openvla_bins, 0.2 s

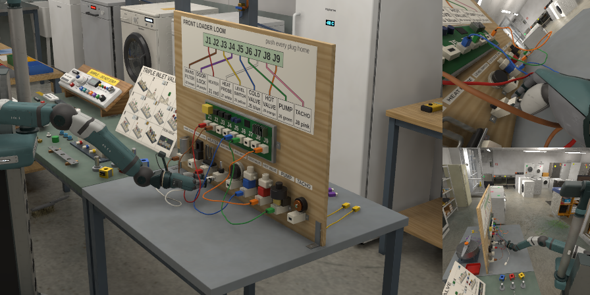R -46 112 2455, 86 -12 50, 50 39 -77, 4, tips 11 34 124, 15 60 126, 7 45 63. Base. Camera 995, -1 -94 -33

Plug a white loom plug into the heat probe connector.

129 128 128 126 128 127 0 128 128 128 128 128 128 128 128 128 128 128 128
